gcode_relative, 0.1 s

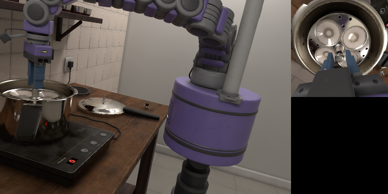R 587 328 227, 0 1 -100, -81 58 0, 33. Base. Camera 137 1018 450, 13 -96 -26, -97 -18 17

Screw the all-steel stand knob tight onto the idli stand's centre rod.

G91 G1 X0.1 Y-0.5 Z-0.2 A0.0 B-0.1 C11.1 S33.2
